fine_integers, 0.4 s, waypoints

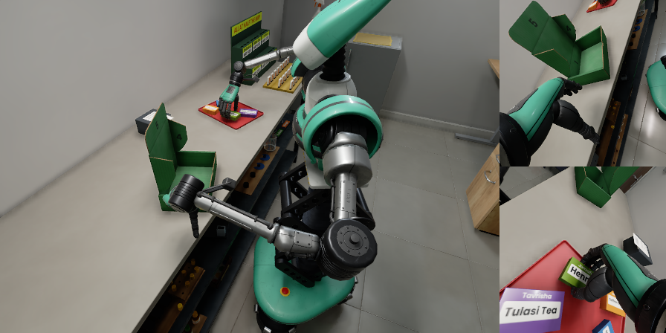R 376 -443 886, 1 -2 -100, 45 89 -1, 51, tips 15 12 125, 21 78 125, 4 78 125, -13 77 122, -28 74 110. L 427 315 979, 0 -1 -100, -45 89 -1, 96, tips 15 12 123, 21 -106 124, 4 -106 126, -13 -107 122, -28 -104 102. Base. Camera 261 836 1594, 1 -77 -63, -100 -3 3
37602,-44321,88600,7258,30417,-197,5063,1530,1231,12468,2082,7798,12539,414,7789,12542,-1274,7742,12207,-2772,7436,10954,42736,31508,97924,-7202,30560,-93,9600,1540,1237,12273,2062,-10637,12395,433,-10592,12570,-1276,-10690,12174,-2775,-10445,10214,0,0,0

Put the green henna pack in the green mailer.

38128,-40573,96741,7139,30488,-214,3614,1611,2031,12344,2082,7445,12477,418,7569,12469,-1255,7651,12180,-2768,7420,10954,42676,31524,97969,-7202,30559,-96,9600,1534,1224,12277,2125,-10723,12339,435,-10565,12547,-1274,-10689,12177,-2787,-10388,10273,3,-1,-1
